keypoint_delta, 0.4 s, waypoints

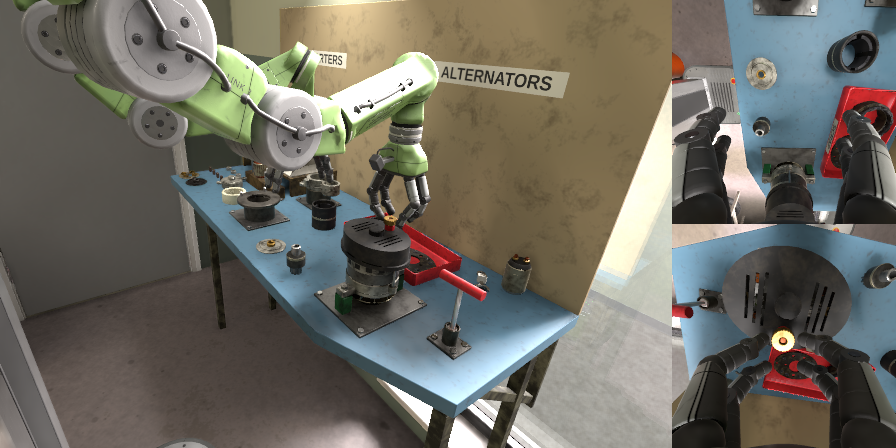R 133 312 702, 0 100 0, -73 0 68, 30, tips 19 -23 147, 18 23 146, -18 23 147, -18 -23 147. L -73 306 870, 0 100 0, 82 0 57, 126, tips 19 74 147, 18 -73 147, -18 -73 147, -18 74 147. Base. Camera 500, 2 43 90, 100 -4 0

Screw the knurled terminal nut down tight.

R485500505516500544482500454i500500500m500499500r500500500 L500500500500500500500500500t500500500i500500500m500500500r500501500 B500500500
